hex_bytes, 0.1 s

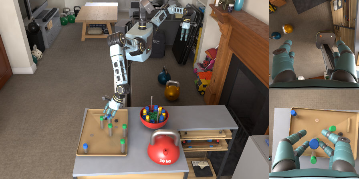R -159 962 1130, -48 88 -5, -10 1 99, 38, tips 19 -27 131, 19 27 131, -19 20 131, -19 -19 132. L 452 731 1934, 0 100 0, -30 0 -96, 112, tips 19 66 131, 19 -66 131, -19 -66 131, -19 66 131. Base. Camera 1158, 1 56 83, 100 -2 0

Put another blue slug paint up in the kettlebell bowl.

72D8C07A574580395DAA3800800800800800800800800800800800800800800800800800800000800800800800800800800800800800800800800800800
